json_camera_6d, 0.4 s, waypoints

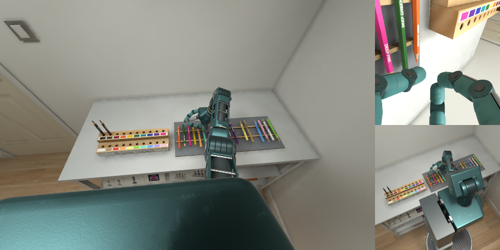R -1 -25 783, -80 20 56, -49 -77 -42, 12, tips 0 -25 152, 8 4 153, -7 4 153. Base. Head 85 52. Camera 717, 0 -62 -79
{"arm": {"position": [-0.001, -0.025, 0.783], "rotation": [-0.348, 0.607, -0.714, -0.488, -0.768, -0.416], "gripper": 0.012, "thumb": [0.000, -0.025, 0.152], "index": [0.008, 0.004, 0.153], "middle": [-0.007, 0.004, 0.153]}, "base": [0.000, 0.000, 0.000], "head": [1.483, 0.906]}

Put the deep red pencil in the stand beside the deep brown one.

{"arm": {"position": [0.127, -0.005, 0.786], "rotation": [-0.162, 0.770, -0.617, -0.837, -0.438, -0.328], "gripper": 0.010, "thumb": [0.000, -0.025, 0.152], "index": [0.007, 0.004, 0.153], "middle": [-0.007, 0.003, 0.152]}, "base": [0.000, 0.000, 0.000], "head": [1.481, 0.907]}
